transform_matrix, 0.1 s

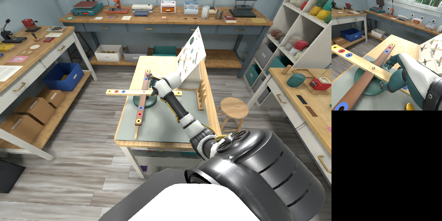R 580 -345 109, 30 34 -89, 86 -50 10, 48, tips 15 15 124, 24 78 126, 6 79 125, -10 40 65, -21 39 59. Base. Head -37 52. Camera 52 -50 668, 49 -37 -79, -60 -80 0
matrix: 0.415 0.859 0.300 0.580 0.796 -0.502 0.338 -0.345 0.441 0.099 -0.892 0.109; gripper: 0.048; thumb: 0.015 0.015 0.124; index: 0.024 0.078 0.126; middle: 0.006 0.079 0.125; ring: -0.010 0.040 0.065; little: -0.021 0.039 0.059
base: 0.000 0.000 0.000
head: -0.649 0.900

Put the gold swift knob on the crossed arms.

matrix: 0.319 0.910 0.265 0.562 0.888 -0.385 0.252 -0.350 0.331 0.155 -0.931 0.112; little: -0.021 0.039 0.060
